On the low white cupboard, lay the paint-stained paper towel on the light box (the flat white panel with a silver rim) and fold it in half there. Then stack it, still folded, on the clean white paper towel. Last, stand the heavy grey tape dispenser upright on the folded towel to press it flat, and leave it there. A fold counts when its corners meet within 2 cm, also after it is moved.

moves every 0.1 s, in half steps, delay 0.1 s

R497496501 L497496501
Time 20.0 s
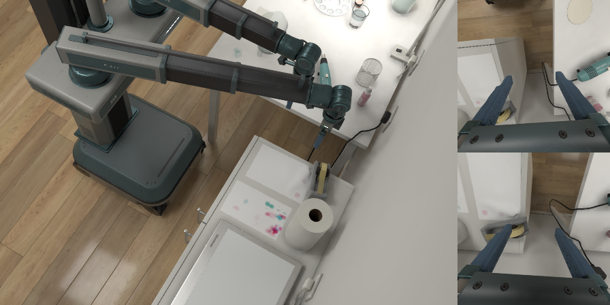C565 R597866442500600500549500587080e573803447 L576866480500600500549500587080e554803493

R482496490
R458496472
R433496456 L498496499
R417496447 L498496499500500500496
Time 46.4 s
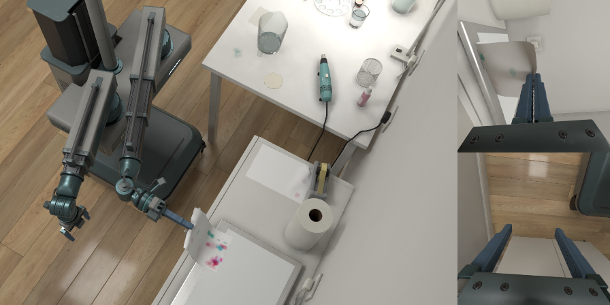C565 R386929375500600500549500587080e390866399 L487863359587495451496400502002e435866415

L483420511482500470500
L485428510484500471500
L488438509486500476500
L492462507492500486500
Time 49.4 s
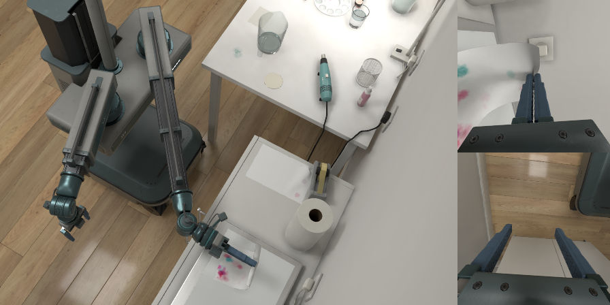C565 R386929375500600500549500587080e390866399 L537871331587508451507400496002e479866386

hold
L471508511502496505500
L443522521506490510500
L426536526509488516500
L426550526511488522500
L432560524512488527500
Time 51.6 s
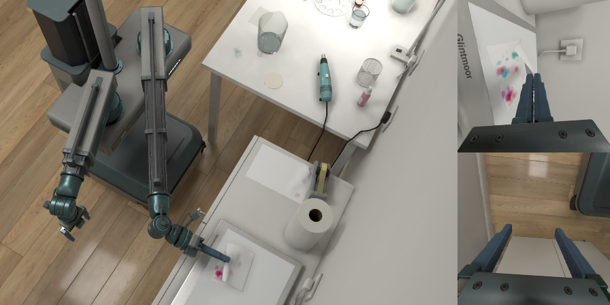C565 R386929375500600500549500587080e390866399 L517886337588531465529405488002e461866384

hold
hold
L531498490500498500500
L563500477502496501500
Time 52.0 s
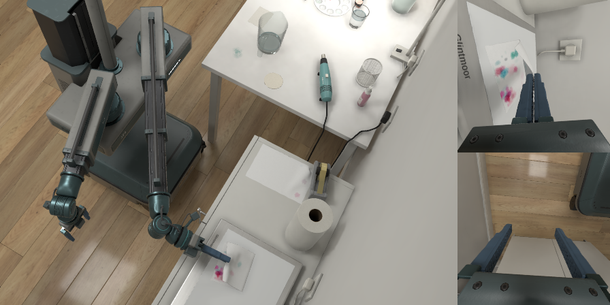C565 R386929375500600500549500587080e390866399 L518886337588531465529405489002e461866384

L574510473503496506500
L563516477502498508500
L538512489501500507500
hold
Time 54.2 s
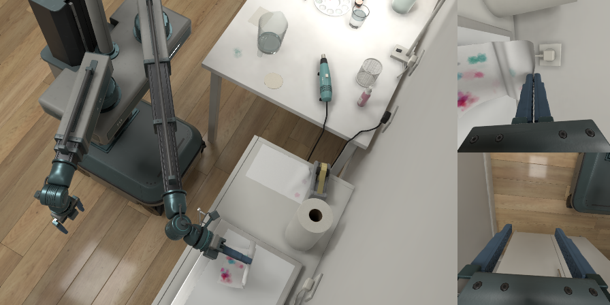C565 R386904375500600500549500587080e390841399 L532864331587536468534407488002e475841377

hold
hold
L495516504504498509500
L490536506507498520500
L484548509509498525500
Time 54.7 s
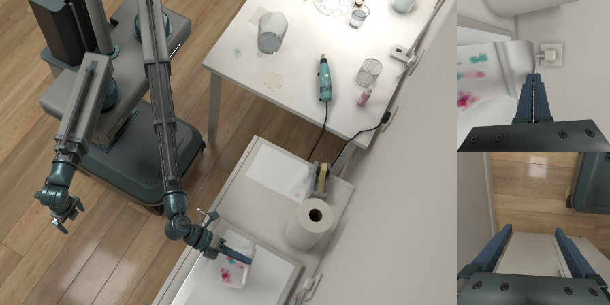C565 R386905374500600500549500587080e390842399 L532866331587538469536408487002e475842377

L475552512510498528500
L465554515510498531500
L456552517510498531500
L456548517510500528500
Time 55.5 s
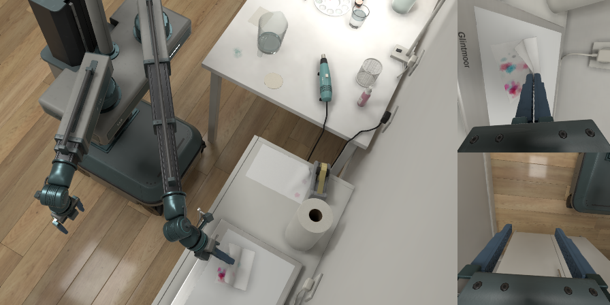C565 R386905374500600500549500587080e390842399 L518887336565572477568431477002e475842376

hold
hold
hold
L510480499497502489500
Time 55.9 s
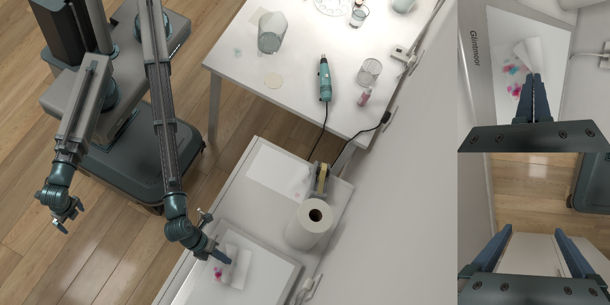C565 R386905374500600500549500587080e390842399 L517889337563575478571433476002e475842376

L518462496493504480500
L523448496490506472500
L523442496490508469500
L520440497489512471500
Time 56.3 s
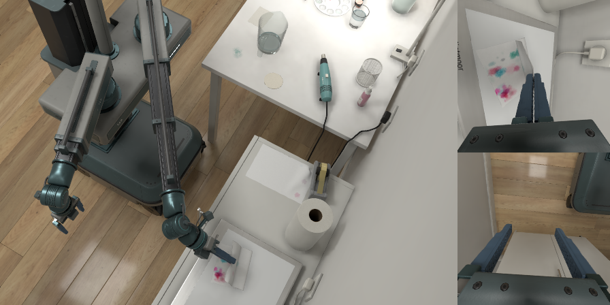C565 R386905374500600500549500587080e390842399 L521881336573563473559422477002e473842378

L513442501488516473500
L507442504487520474500
L504444505487524477500
L502446505487526479500
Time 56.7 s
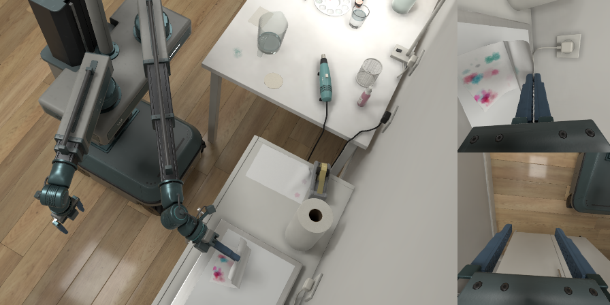C565 R386905374500600500549500587080e390842399 L524871335579546459541411479002e472842385

L501448507488526480500
L498450508487526482500
L498450508487526482500
L498452508486526483500
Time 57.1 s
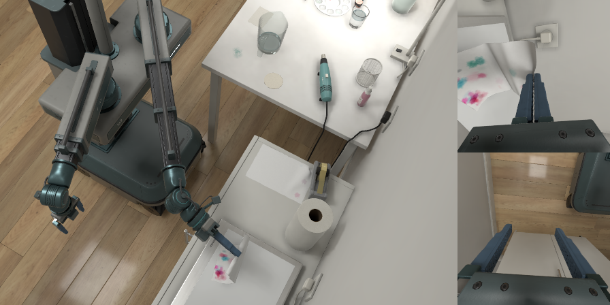C565 R386905374500600500549500587080e390842399 L523861336574531441524405481002e473842397

L498456508487526486500
L496462507488522489500
L496466507490518490500
L497478505494512494500
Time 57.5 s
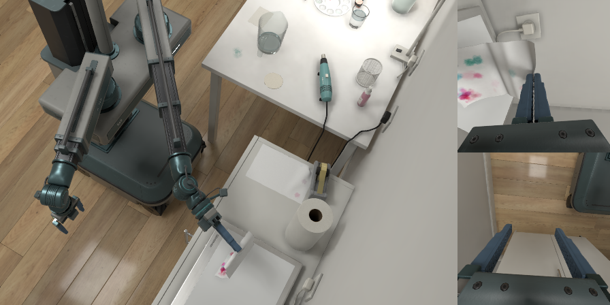C565 R386904375500600500549500587080e390842399 L523853337565518427512402486002e477842408

hold
hold
hold
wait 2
R501500503 L501500503
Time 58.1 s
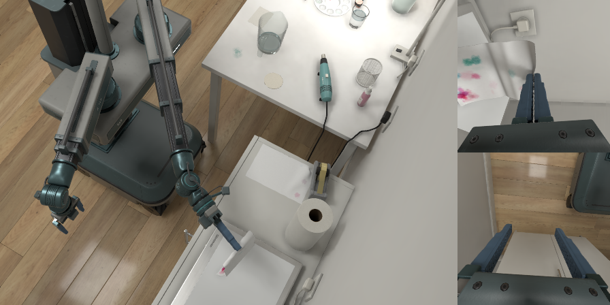C565 R386904374500600500549500587080e390842399 L523852338563516424510401488002e479842411

R501512503e500514500 L501510503e499514497
R499528502e500530500 L501526503e499530497
R500544500e500542500 L499542502e499542497
R500554500e500546500 L499554502e499546497
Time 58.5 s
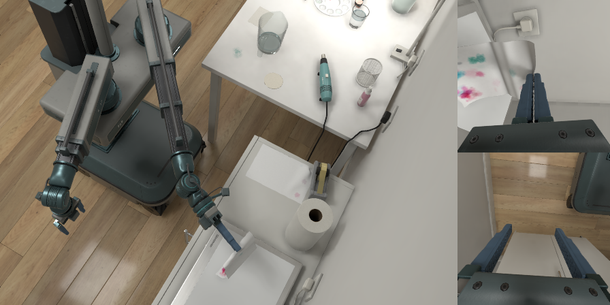C565 R386909375500600500549500587080e390845399 L523856338563516424510401487002e479845410

R501556503e500546500 L499554502e499546497
R501554503e499546502 L501550503e499546497
R499554502e499546502 L501548503e499546497
R499556502e500546500 L501546503e499546497
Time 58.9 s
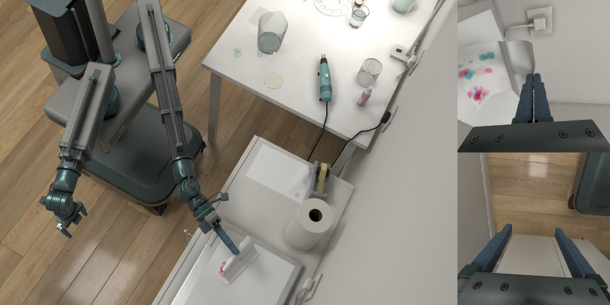C565 R386920374500600500549500587080e390857399 L523869338563518424511402486002e479857410

R499552502e499546502 L499544502e499546497
R501542503e500546500 L499534502e498546499
R502526501e500530500 L499518502e498530499
hold
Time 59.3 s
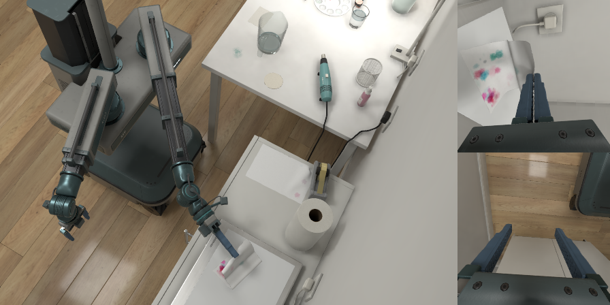C565 R386929375500600500549500587080e390866399 L523876338563516424510401488002e478866410

L501494503
hold
R499496502
hold
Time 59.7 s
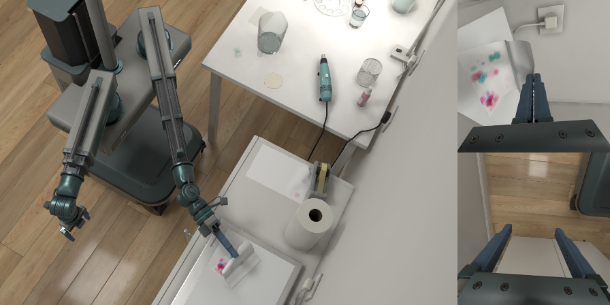C565 R386929374500600500549500587080e391866399 L523876338563516424510401488002e479866410

R499496502498500499496
R510496494501498494500
R528496483504498484491
R544492470507496474500
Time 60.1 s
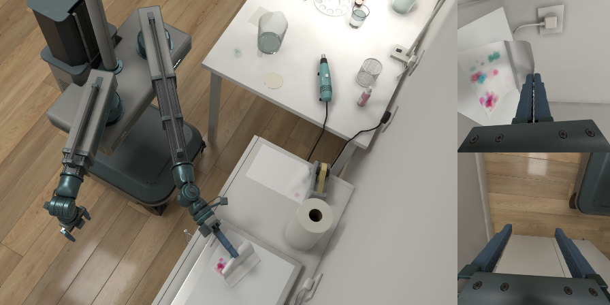C565 R388929374503600501548498588078e390866399 L523876338563516424510401488002e479866410

R555488462511496467495
R562482459512498466500
R564476458513498464494
R563470460513500464500
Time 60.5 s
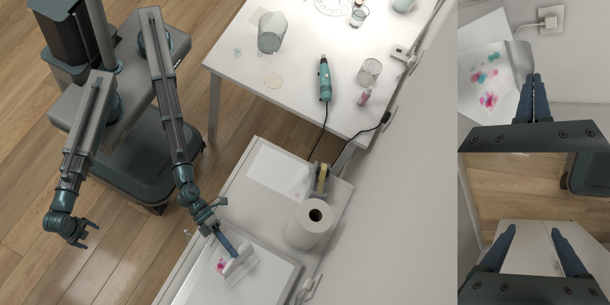C565 R399926365525596509544480588061e388866386 L523876338563516424510401487002e479866410

R563464457513500464495
R564460458515502465500
R564454458515504465494
R564450458517504466500
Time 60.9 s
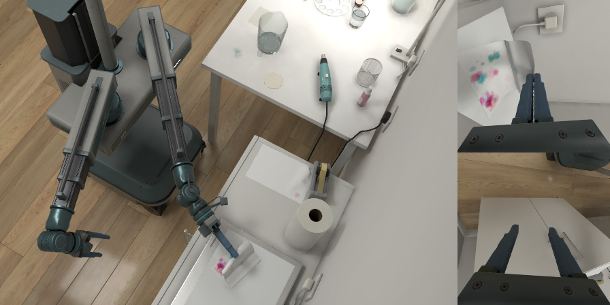C565 R413920356549586518537461584050e387866372 L523876338563516424510401487002e479866410

R565446456517506466495
R566442454517508466500
R567438457518508467494
R568434455520510468500
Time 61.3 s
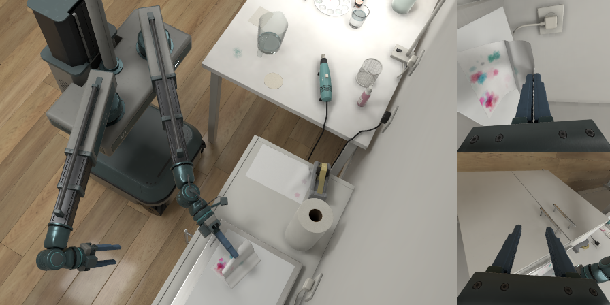C565 R426909346568569525529443577039e387866358 L523876338563516424510401488002e479866410

R571432454520510468495
R575434455519510469500
R581436456515508472496
R587444459509504475500
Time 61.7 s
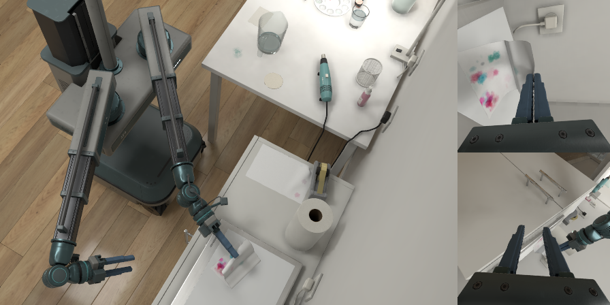C565 R444895335584546528519427565030e394866343 L523876338563516424510401487002e479866410

R593456464502496480500
R598468472494488483500
R603476475485482485497
R603482479481478485500
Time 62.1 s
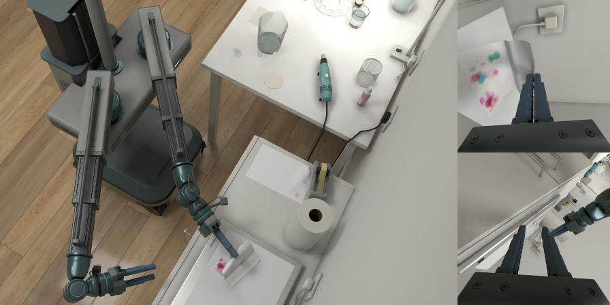C565 R462889329587537532506426567027e405866335 L523876338563516424510401487002e479866410

R601484483478476486500
R600482484479474484500
R597480485480474482500
R595478486481474480500
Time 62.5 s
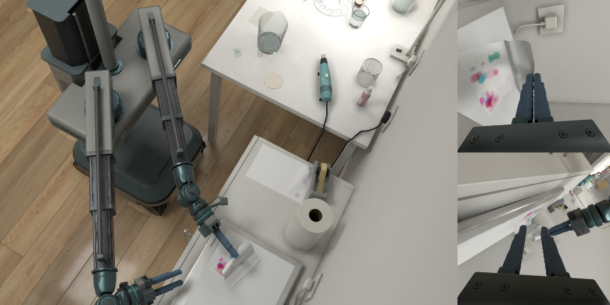C565 R483887324584533543486437576027e425866324 L523876338563516424510401487002e479866410

R589478487484474480497
R577478488487478482500
R565480490490482485500
R541484495494488490500
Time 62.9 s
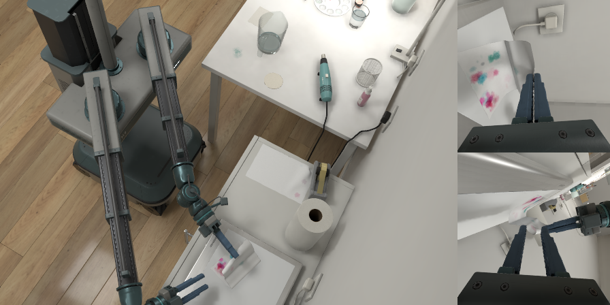C565 R501883321580527554464449578027e444866313 L523876338563516424510401487002e479866410

R519488499
hold
hold
hold
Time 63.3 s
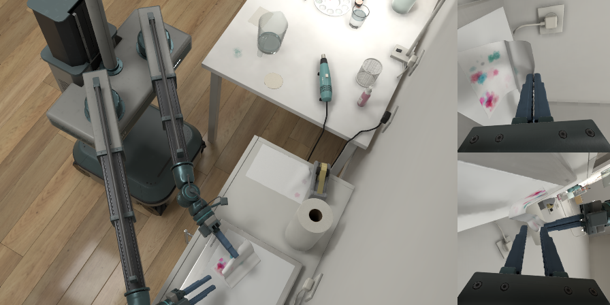C565 R505882321578525557460451577024e450866310 L523876338563516424510401487002e479866411

R499496502498500499500
hold
R499494502500500500500
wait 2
R500498504494498499500
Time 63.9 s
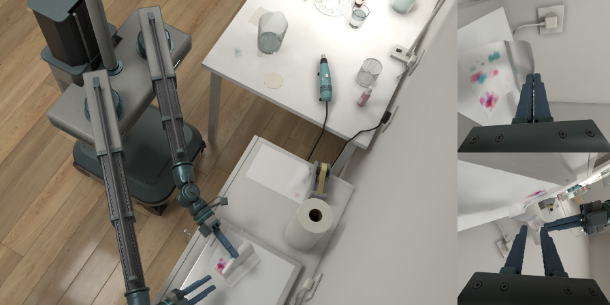C565 R505882320578525557460451578024e450866310 L523876338563516424510401487002e479866411

R502504508485494494496
R504508509477490492500
R506510510474488490494
R506510510473488487500
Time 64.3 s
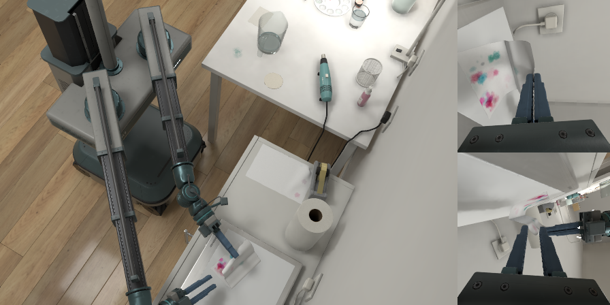C565 R505884321577528557454462580018e451866310 L523876338563516424510401487002e479866411

R505508512471488486500
R505508512471488486500
R506508510473488487497
R511506513475488488500
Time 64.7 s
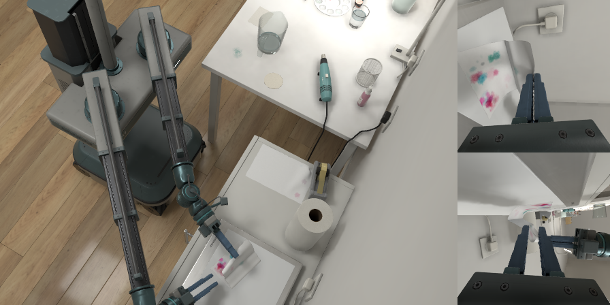C565 R507887323575533558444484581015e453866312 L523876338563516424510401487002e479866411

R515506518475488488500
R526504528477488487500
R535502535479486488500
R532494529486488488500
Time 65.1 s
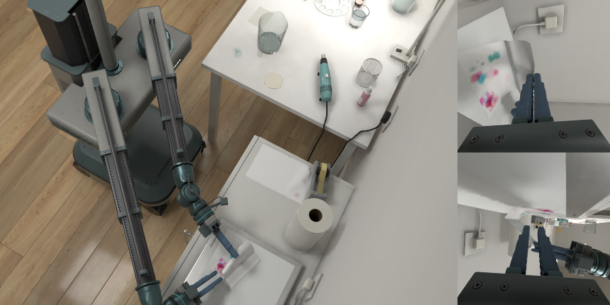C565 R511889327572536559436503577015e457866314 L523876338563516424510401487002e479866411

R518482512493494487500
R505474503499496486500
R498468504498496483500
R495472504499496486500
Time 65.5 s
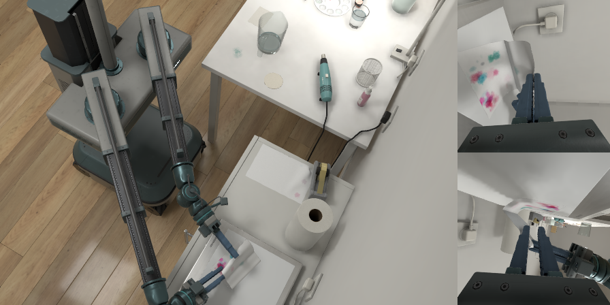C565 R515886330573531561433514573015e461866316 L523876338563516424510401487002e479866411

hold
hold
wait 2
R501496503502502501503
R500504504508504511500
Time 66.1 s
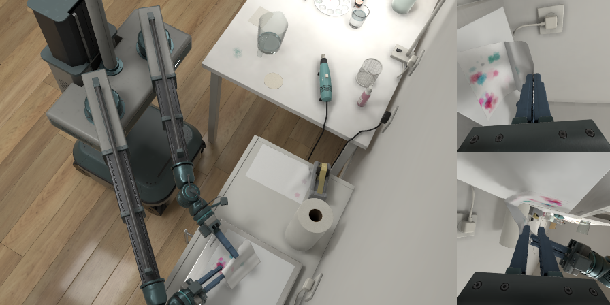C565 R514884330573528562433516572015e461866316 L523876338563516424510401487002e479866411

R499512506513508521507
R499514506519510528500
R497512505520512529504
R498508504523514529500
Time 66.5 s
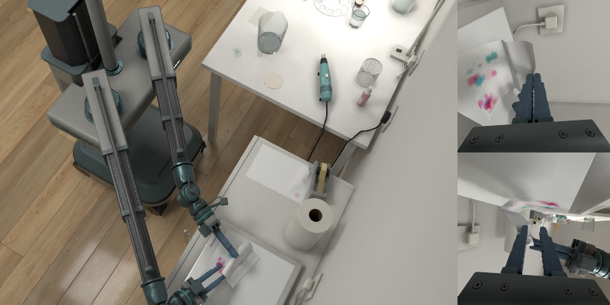C565 R514887331572533561436498577025e461866317 L523876338563516424510401487002e479866410

R498504504524514527503
R498498504526512523500
R498496504526512523500
R499494502529514523500
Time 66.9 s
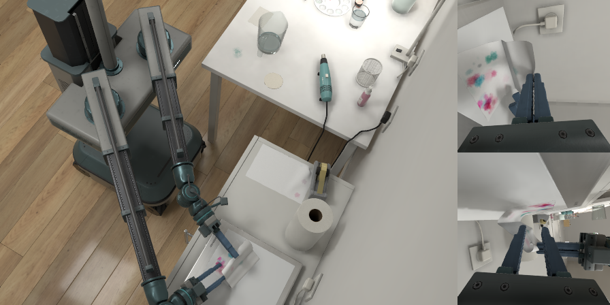C565 R514889331572535560445476580029e461866318 L523876338563516424510401487002e479866411

R500492500529514523500
R500490500530514521500
R499486502529512518500
R498480504529510514500
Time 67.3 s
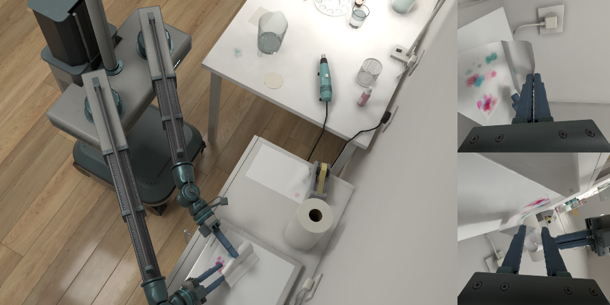C565 R514888331572534560461448576029e461866317 L523876338563516424510401487002e479866410

R498474504525508509500
R498476504511502497500
R497480505493496484496
R497486505479492477500
